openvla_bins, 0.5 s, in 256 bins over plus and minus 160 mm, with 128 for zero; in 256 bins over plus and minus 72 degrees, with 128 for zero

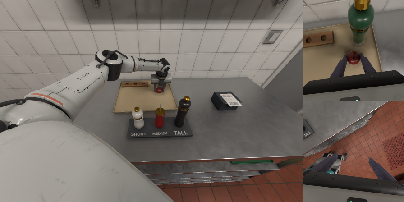R 475 147 105, 0 73 68, 81 40 -43, 128. L 59 -87 794, -2 41 91, 100 -4 5, 52. Base. Head 36 43. Camera 504, 0 -73 -68

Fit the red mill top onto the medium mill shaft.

128 128 128 128 128 128 255 125 121 90 128 128 128 84 128 128 128 128 128
